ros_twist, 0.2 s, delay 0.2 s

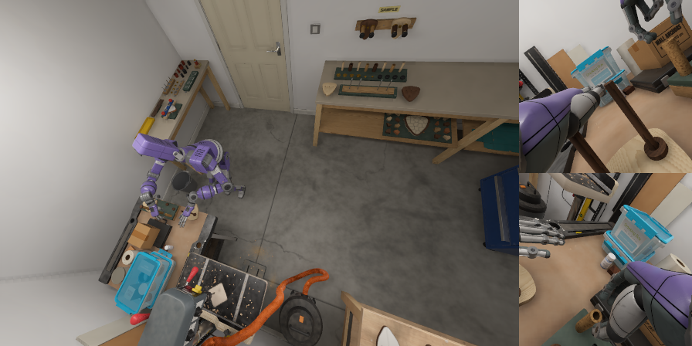R 541 -160 149, 0 0 -100, 93 37 0, 37, tips 15 21 125, 24 73 125, 6 73 125, -10 40 66. L 509 36 59, 47 -6 -88, -87 12 -47, 30, tips 56 -104 74, 27 -144 97, 4 -153 102, -18 -144 97. Base. Camera 472 1034 1553, -31 -30 -90, -29 93 -21

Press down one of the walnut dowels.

right_twist: {linear: {x: 0.000, y: 0.000, z: 0.000}, angular: {x: 0.00, y: 0.00, z: 0.00}}
right_gripper: {position: 0.037}
right_thumb: {thumb_x: 0.000, thumb_y: 0.000, thumb_z: 0.000}
right_index: {index_x: 0.000, index_y: 0.000, index_z: 0.000}
right_middle: {middle_x: 0.000, middle_y: 0.000, middle_z: 0.000}
right_ring: {ring_x: 0.000, ring_y: 0.000, ring_z: 0.000}
left_twist: {linear: {x: 0.000, y: 0.005, z: -0.049}, angular: {x: 0.00, y: 0.00, z: 0.00}}
left_gripper: {position: 0.030}
left_thumb: {thumb_x: 0.000, thumb_y: 0.000, thumb_z: 0.000}
left_index: {index_x: 0.000, index_y: 0.000, index_z: 0.000}
left_middle: {middle_x: 0.000, middle_y: 0.000, middle_z: 0.000}
left_ring: {ring_x: 0.000, ring_y: 0.000, ring_z: 0.000}
cmd_vel: {linear: {x: 0.000, y: 0.000}, angular: {z: 0.00}}
